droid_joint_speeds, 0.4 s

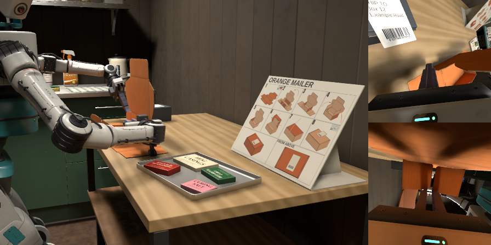R joints 22 51 -34 87 145 -65 83, 456 -139 903, 11 99 -4, -99 11 -1, 15. L joints 82 43 -90 59 131 -69 -7, 598 190 884, 7 -70 -71, -23 -71 67, 0. Torso joints 320. Base. Camera -113 -1413 1169, 53 83 -19, 84 -54 0

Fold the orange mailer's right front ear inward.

[0.00, 0.00, 0.00, -0.01, 0.00, -0.01, 0.00, 0.86, -0.02, -0.04, 0.00, 0.04, -0.03, 0.06, 0.06, 1.00, 0.000, 0.000, 0.000, 0.000]
